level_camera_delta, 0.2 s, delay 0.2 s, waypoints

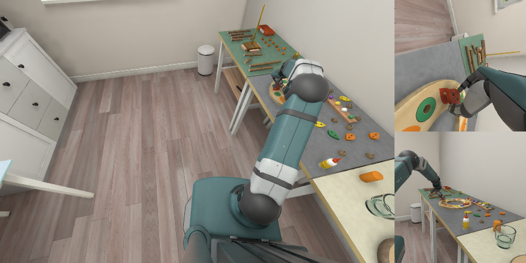R 518 575 718, 56 82 7, -25 9 96, 22, tips 15 20 124, 15 69 126, 6 45 64. Base. Camera 628, 0 85 53, 100 0 0

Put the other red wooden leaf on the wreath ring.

R501507499502502501485t500505499i501494499m500500501 B499500500
